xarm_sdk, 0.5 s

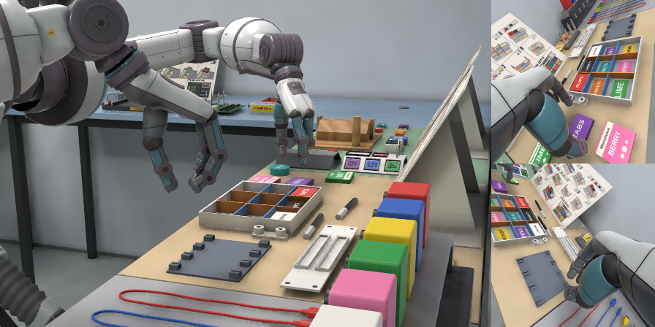R 626 -273 154, 1 1 -100, 82 57 1, 16, tips 21 40 154, 30 76 154, 6 76 155. L 642 258 75, -3 -5 -100, -69 72 -1, 49, tips 22 -11 153, 22 -105 155, 9 -54 93. Base. Camera 1042 -1148 406, -33 91 -23, 94 34 -2
right.set_servo_cartesian([626.0, -272.8, 154.4, 179.5, 0.0, 124.4])
right.set_gripper_position(113)
right.move_thumb(21.4, 40.0, 153.5)
right.move_index(29.6, 76.4, 154.4)
right.move_middle(6.0, 76.1, 154.6)
left.set_servo_cartesian([642.0, 257.8, 74.8, -179.2, -2.9, -136.5])
left.set_gripper_position(347)
left.move_thumb(21.5, -10.8, 153.2)
left.move_index(21.7, -105.3, 154.6)
left.move_middle(8.7, -54.2, 92.6)
base.move(0.0, 0.0, 0.0)

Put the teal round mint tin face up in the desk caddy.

right.set_servo_cartesian([626.1, -272.6, 154.5, 179.6, 0.1, 124.4])
right.set_gripper_position(114)
right.move_thumb(21.4, 39.5, 153.5)
right.move_middle(6.0, 76.2, 154.5)
left.set_servo_cartesian([592.6, 353.2, 68.0, -179.0, 0.1, -103.0])
left.set_gripper_position(346)
left.move_thumb(21.6, -10.6, 153.2)
left.move_index(21.7, -105.9, 154.5)
left.move_middle(8.7, -54.3, 91.8)
